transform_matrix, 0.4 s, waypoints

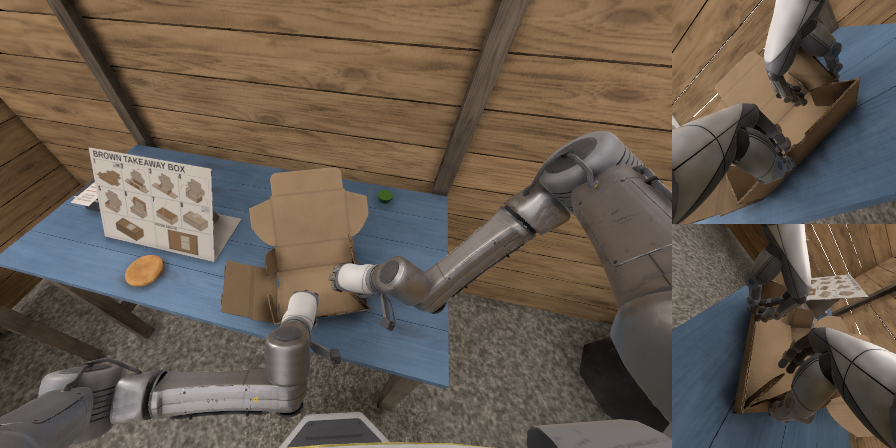R 477 -66 77, 29 -13 -95, 36 93 -1, 53, tips 13 14 134, 25 83 135, 6 83 135, -11 83 131. L 414 51 60, 16 4 -99, -98 13 -16, 0, tips 17 -42 133, 25 -57 134, 6 -53 134, -11 -49 130. Base. Camera 131 -4 764, 64 -3 -76, -5 -100 0
right matrix: -0.884 0.363 0.294 0.477 0.340 0.932 -0.126 -0.066 -0.320 -0.011 -0.947 0.077; gripper: 0.053; thumb: 0.013 0.014 0.134; index: 0.025 0.083 0.135; middle: 0.006 0.083 0.135; ring: -0.011 0.083 0.131
left matrix: -0.119 -0.980 0.162 0.414 -0.991 0.126 0.035 0.051 -0.055 -0.156 -0.986 0.060; gripper: 0.000; thumb: 0.017 -0.042 0.133; index: 0.025 -0.057 0.134; middle: 0.006 -0.053 0.134; ring: -0.011 -0.049 0.130
base: 0.000 0.000 0.000

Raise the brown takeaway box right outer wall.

right matrix: -0.938 0.327 0.119 0.488 0.317 0.944 -0.091 -0.092 -0.142 -0.048 -0.989 0.127; gripper: 0.051; thumb: 0.013 0.017 0.134; index: 0.025 0.085 0.135; middle: 0.006 0.086 0.135; ring: -0.011 0.086 0.131
left matrix: -0.122 -0.981 0.150 0.414 -0.991 0.129 0.038 0.052 -0.057 -0.144 -0.988 0.054; thumb: 0.017 -0.080 0.113; index: 0.021 -0.036 0.123; middle: 0.005 -0.040 0.126; ring: -0.012 -0.049 0.130
